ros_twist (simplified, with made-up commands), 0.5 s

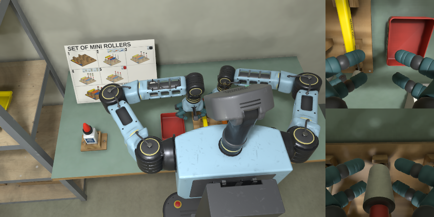R 447 -96 879, -1 0 -100, -1 -100 0, 35, tips 19 -26 110, 19 26 110, -19 26 110, -19 -26 110. L 332 62 986, 0 0 -100, 0 100 0, 35, tips 19 26 110, 19 -25 110, -19 -25 110, -19 26 110. Base. Camera -270 203 1992, 54 -2 -84, -7 -100 -2

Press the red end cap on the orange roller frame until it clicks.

right_twist: {linear: {x: -0.001, y: 0.000, z: -0.037}, angular: {x: 0.00, y: 0.00, z: 0.00}}
right_gripper: {position: 0.035}
right_thumb: {thumb_x: 0.000, thumb_y: 0.000, thumb_z: 0.000}
right_index: {index_x: 0.000, index_y: 0.000, index_z: 0.000}
right_middle: {middle_x: 0.000, middle_y: 0.000, middle_z: 0.000}
right_ring: {ring_x: 0.000, ring_y: 0.000, ring_z: 0.000}
left_twist: {linear: {x: -0.001, y: 0.001, z: 0.001}, angular: {x: 0.00, y: 0.00, z: 0.00}}
left_gripper: {position: 0.035}
left_thumb: {thumb_x: 0.000, thumb_y: 0.000, thumb_z: 0.000}
left_index: {index_x: 0.000, index_y: 0.000, index_z: 0.000}
left_middle: {middle_x: 0.000, middle_y: 0.000, middle_z: 0.000}
left_ring: {ring_x: 0.000, ring_y: 0.000, ring_z: 0.000}
cmd_vel: {linear: {x: 0.000, y: 0.000}, angular: {z: 0.000}}
